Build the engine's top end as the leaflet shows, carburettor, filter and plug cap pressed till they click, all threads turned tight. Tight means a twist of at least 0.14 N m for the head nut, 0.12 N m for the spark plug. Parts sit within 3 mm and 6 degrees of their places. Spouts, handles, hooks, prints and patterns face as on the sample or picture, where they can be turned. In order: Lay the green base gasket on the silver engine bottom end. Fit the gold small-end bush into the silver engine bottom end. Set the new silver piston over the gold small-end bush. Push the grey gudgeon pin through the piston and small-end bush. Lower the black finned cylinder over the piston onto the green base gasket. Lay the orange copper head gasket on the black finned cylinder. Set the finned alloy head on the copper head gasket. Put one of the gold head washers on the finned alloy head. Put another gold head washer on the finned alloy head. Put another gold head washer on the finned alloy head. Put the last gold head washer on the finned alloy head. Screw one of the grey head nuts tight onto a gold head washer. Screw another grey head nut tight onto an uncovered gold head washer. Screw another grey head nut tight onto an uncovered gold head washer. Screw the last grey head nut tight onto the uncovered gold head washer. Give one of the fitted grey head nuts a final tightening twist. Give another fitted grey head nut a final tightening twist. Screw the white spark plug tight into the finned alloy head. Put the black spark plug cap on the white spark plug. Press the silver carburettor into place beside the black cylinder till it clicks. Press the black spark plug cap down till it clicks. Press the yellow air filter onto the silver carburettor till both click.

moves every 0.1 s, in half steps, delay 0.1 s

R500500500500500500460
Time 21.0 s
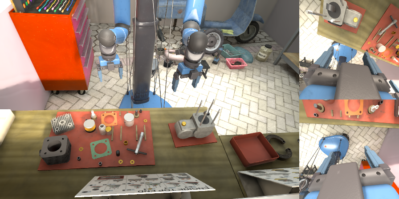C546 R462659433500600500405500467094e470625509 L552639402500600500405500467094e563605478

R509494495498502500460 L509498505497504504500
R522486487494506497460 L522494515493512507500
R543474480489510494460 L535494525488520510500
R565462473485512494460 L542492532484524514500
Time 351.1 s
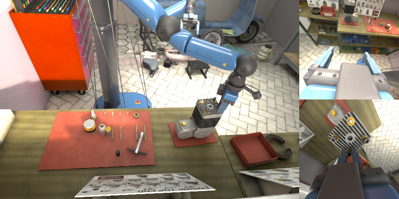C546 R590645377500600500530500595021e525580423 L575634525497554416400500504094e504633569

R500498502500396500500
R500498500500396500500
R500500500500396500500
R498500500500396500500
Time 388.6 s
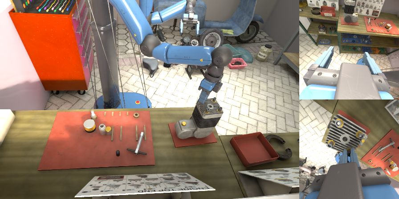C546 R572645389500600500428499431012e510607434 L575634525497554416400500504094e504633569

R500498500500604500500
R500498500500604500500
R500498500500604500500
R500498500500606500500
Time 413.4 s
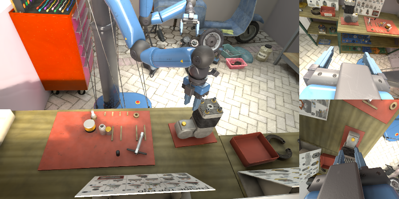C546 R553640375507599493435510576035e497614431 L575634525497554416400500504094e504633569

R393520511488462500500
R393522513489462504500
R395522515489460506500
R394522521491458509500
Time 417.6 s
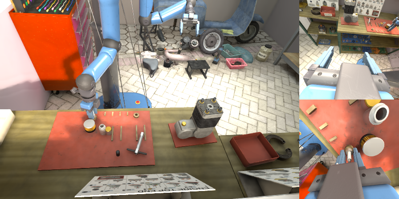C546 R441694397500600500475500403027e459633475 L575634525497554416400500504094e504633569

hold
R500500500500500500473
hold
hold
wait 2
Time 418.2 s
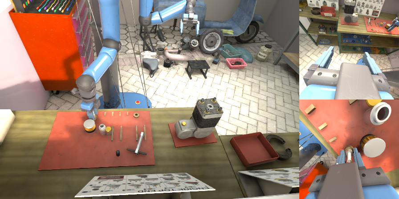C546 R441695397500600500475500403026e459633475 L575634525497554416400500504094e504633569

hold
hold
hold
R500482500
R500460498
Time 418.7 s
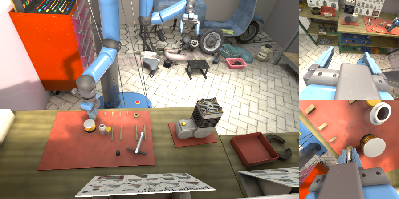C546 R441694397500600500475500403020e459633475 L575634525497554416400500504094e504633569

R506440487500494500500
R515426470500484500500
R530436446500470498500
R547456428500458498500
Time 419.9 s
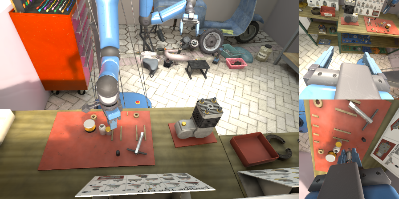C546 R475665362500600500554500416020e462627440 L575634525497554416400500504094e504633569

R594466465500454498500
R595468471500456498500
R598468480500456500500
R599468486498456500500
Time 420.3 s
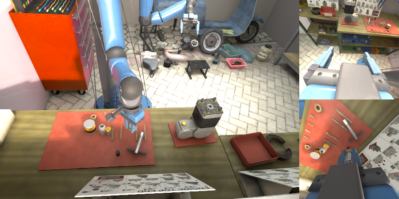C546 R496658355500600501580500440020e471621429 L575634525497554416400500504094e504633569

R598468492498456498500
R599468498500456498500
R600468504500456500500
R600468510500458500500
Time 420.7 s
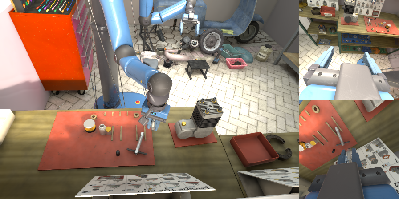C546 R519651354500600500596500471020e482615423 L575634525497554416400500504094e504633569

R598468518500458498500
R598468524500458498500
R597468530500458500500
R594468534498458500500
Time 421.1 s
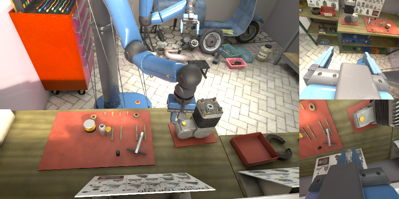C546 R541644358500600500600500504020e494608420 L575634525497554416400500504094e504633569

R591470540498458498500
R588472545500458498500
R586474549500460500500
R582478550500462500500
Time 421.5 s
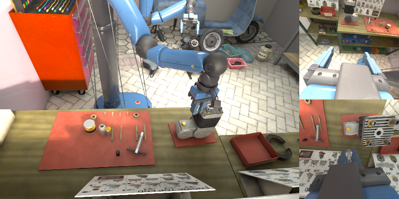C546 R561638368500600500593500536020e506602422 L575634525497554416400500504094e504633569

R570486549500466500500
R558494545500470500500
R547500537500474498500
R536504531500480498500
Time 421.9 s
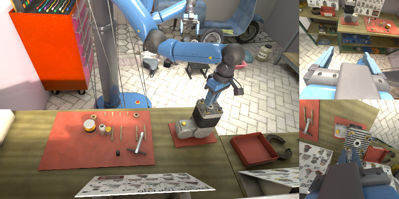C546 R576635378500600500581500558020e515597426 L575634525497554416400500504094e504633569

R523504524500486500500
R514502514500492500500
R507502507
R502500502
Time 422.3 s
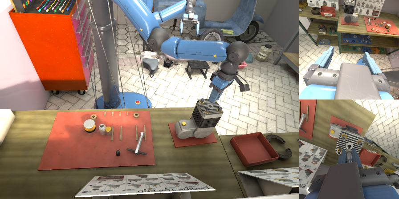C546 R581636383500600500575500566020e518595428 L575634525497554416400500504094e504633569

hold
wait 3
R500498500500498500500
hold
hold
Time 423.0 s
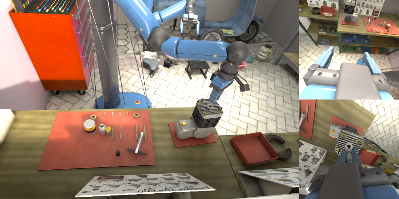C546 R581637383500600500575500566020e518595428 L575634525497554416400500504094e504633569

hold
R498514500
R498528500
R498528500
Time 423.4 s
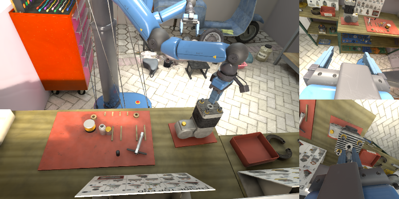C546 R581639383500600500575500566020e518596429 L575634525497554416400500504094e504633569

R500522500
R500516500
R500512500
R500512500
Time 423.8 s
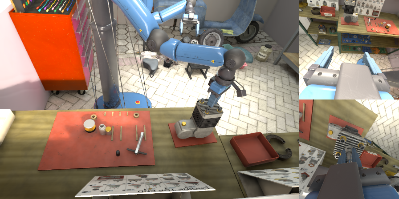C546 R581643383500600500575500566020e517597429 L575634525497554416400500504094e504633569

R500510500
R500506500
hold
hold
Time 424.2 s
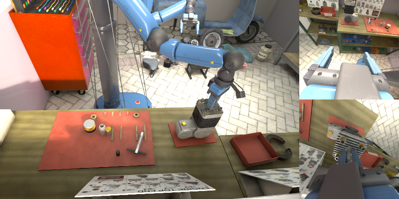C546 R581645383500600500575500566020e517597429 L575633525497554416400500504094e504633569

hold
R498504500500508500500
R498504500500546500500
R498504502502588500500
R500504502500606500500
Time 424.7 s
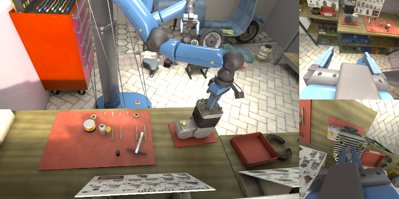C546 R581645383500600500584500554020e517597429 L575634525497554416400500504094e504633569

R500504502500608500500
R500504502502608498500
R500504500500610500500
R500504500500610500500
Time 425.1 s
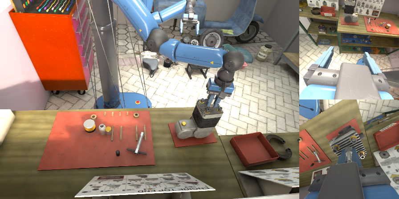C546 R581645383500600500597500476020e517597429 L575633525497554416400500504094e504633569

R500502500500610498500
R500502500500610500500
R500502500500608500500
R500502500500608498500
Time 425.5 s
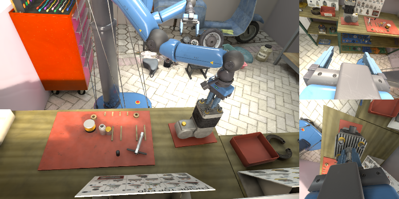C546 R581645383500600500547500412020e517597429 L575634525497554416400500504094e504633569

R500502500500610498500
R500502500500608500500
R500502500500608498500
R500502500500608498500
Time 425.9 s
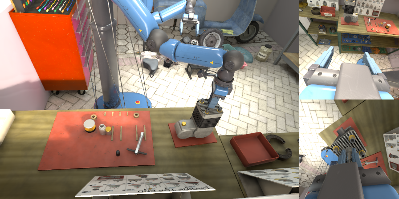C546 R581645383500600500467500406020e517597429 L575634525497554416400500504094e504633569

R500502498500608500500
R500502498500608500500
R500502498500608500500
R500502498500608500500
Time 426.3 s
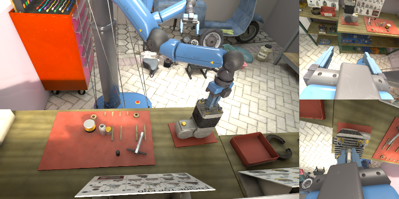C546 R581645383500600500408500461020e517597429 L575633525497554416400500504094e504633569

R500502498500608500500
R500502498500608500500
R498502498500608498500
R498502498500608498500
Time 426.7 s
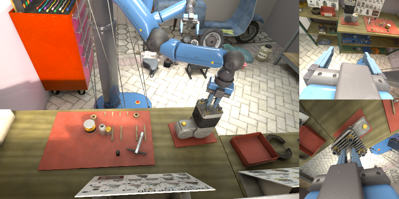C546 R581645383499600500409499542020e517597429 L575634525497554416400500504094e504633569

R498502498500608500500
R498502500500610500500
R498502500500610500500
R498502500500608500500
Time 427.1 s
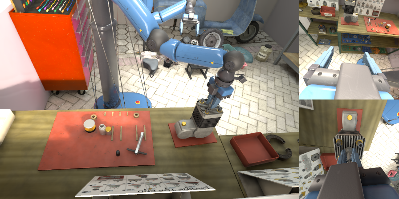C546 R581645383500600500471500596020e517597429 L575634525497554416400500504094e504633569

R498502500500600500510
R498502500500562500500
hold
hold
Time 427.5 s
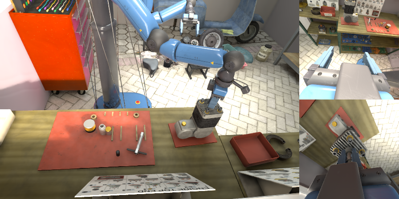C546 R581645383500600500537500593020e517597429 L575634525497554416400500504094e504633569

hold
R500498500
R500498500500492500500
R500498502500456500500
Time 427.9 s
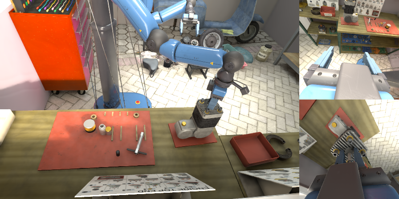C546 R581645383500600500538500592030e517597429 L575634525497554416400500504094e504633569

R500498500500416500500
R500500500500398500500
R500500500500396500500
R500500500500396500500
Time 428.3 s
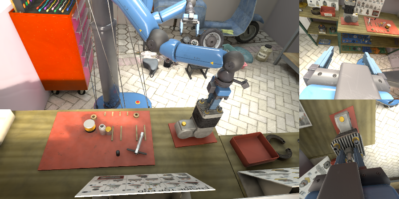C546 R581645383500600500485500599030e517597429 L575634525497554416400500504094e504633569

R500500500500396500500
R500498500500396500500
R500498500500396500500
R500500500500396500500
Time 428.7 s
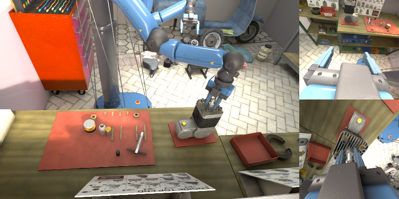C546 R581645383500600500419500558030e517597429 L575634525497554416400500504094e504633569

R498500500500396500500
R498500502500396500500
R500500500500396500500
R500498500500394500500
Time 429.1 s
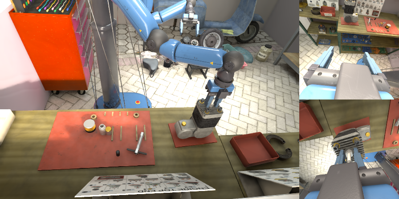C546 R581645383500600500402500482030e517597429 L575634525497554416400500504094e504633569

R500498500500394500500
R500500500500396500500
R500500500500396500500
R500498500500396500500
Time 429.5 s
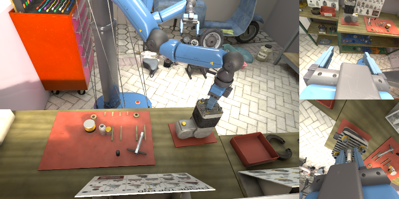C546 R581645383500600500445500416030e517597429 L575634525497554416400500504094e504633569

R500498500498396500500
R500500502498396500500
R500500502500396500500
R500498500500396500500
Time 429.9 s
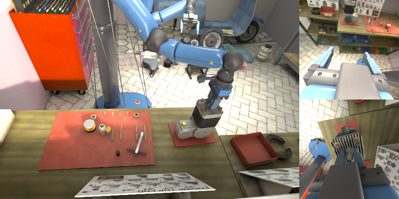C546 R581645383500600500522500403030e517597429 L575634525497554416400500504094e504633569

R498500500500396500500
R498500500500396500500
R500500500500396500500
R500498500498396500500
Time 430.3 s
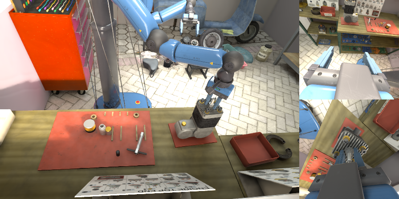C546 R581645383500600501586500448030e517597429 L575634525497554416400500504094e504633569

R500498500498402500500
R500500502500440500500
R500500500500480500500
hold
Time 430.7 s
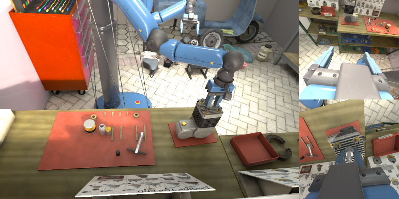C546 R581645383500600500599500512030e517597429 L575634525497554416400500504094e504633569

R500500500500500500470
hold
hold
hold
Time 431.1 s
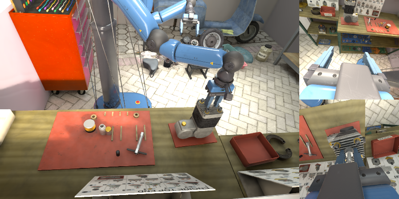C546 R581646383500600500599500513021e517597429 L575634525497554416400500504094e504633569

hold
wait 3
R500498500500546500500
R500498500500592500500
R500498500500604500500
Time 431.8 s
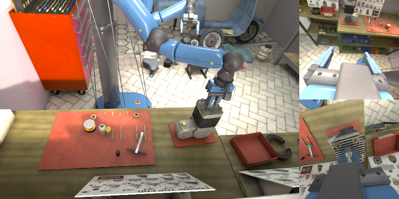C546 R581646383500600500600500499020e517597429 L575634525497554416400500504094e504633569

R500498500500604500500
R500498500500606500500
R500498500500606500500
R500498500500606500500
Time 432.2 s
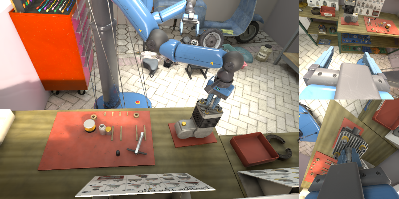C546 R581646383500600500568500427020e517597429 L575634525497554416400500504094e504633569

R500498500500606500500
R500498500500606500500
R500498500500606498500
R500498500500606498500
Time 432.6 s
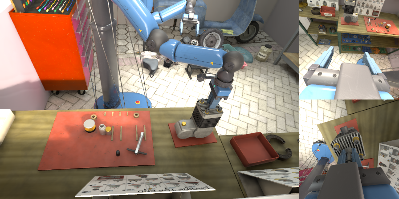C546 R581646383500600500494500400020e517597429 L575634525497554416400500504094e504633569

R500498500500606500500
R500498500500606500500
R500498500500604498500
R500498500500604500500
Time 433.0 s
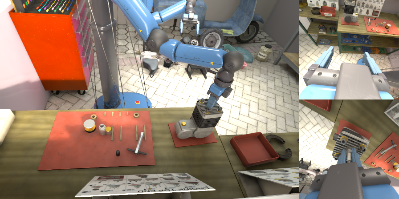C546 R581646383500600500423500437020e517597429 L575634525497554416400500504094e504633569

R500498500500606500500
R500498500500606498500
R500496500500606500500
R500496500500606500500
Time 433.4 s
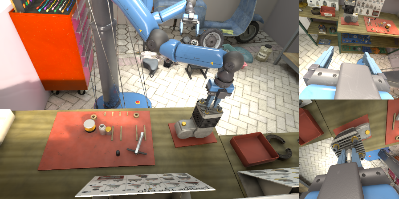C546 R581646383500600500401500512020e517597429 L575634525497554416400500504094e504633569

R498496500500606498500
R498496500500606500500
R498496500500606500500
R500496500500606500500
